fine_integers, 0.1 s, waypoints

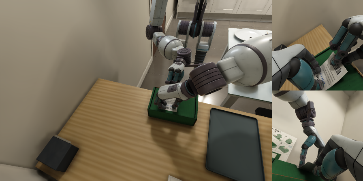R 621 -38 953, 85 -5 -52, 50 -23 84, 0, tips 22 47 153, 25 62 154, 8 55 81. L 698 -30 941, 0 5 -100, -8 100 5, 24, tips 22 -35 154, 30 -79 155, 5 -80 154. Base. Camera 1033 13 1500, -52 -32 -79, -37 92 -13
62087,-3798,95315,18158,13928,9732,0,2159,4663,15313,2535,6246,15435,843,5513,8121,69810,-2986,94131,1217,-31372,-824,2384,2154,-3527,15354,2989,-7907,15456,547,-7995,15434,0,0,0

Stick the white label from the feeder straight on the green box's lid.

62067,-3824,95360,18194,13952,9660,46,2361,5563,15113,2506,6128,15403,846,5493,8069,69862,-2934,93846,1212,-31371,-928,2600,2172,-3532,15357,2989,-8307,15556,612,-7983,15438,-17,49,4
